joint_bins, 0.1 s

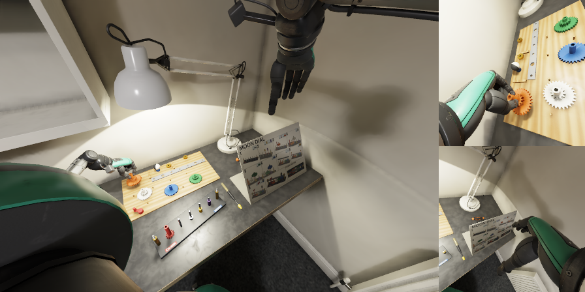R joints 119 9 -88 83 -100 89 -106, 489 86 523, 0 0 -100, 100 0 0, 96, tips 15 -12 123, 21 106 124, 4 106 125, -13 107 122, -28 104 102. L joints -12 52 32 57 83 -56 -56, 315 691 86, 0 -1 -100, -100 -2 0, 2, tips 15 -35 125, 16 -59 125, 7 -44 65, -10 -41 59, -21 -41 53. Torso joints 342. Base. Camera 94 42 671, 69 38 -62, 47 -88 -2

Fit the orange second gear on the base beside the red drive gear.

128 128 128 128 128 128 128 255 128 128 128 128 128 128 128 128 128 128 128 128 128 128 128 118 129 137 142 130 119 130 0 128 126 128 128 130 128 128 128 127 128 128 128 128 128 128 128 128 128 128
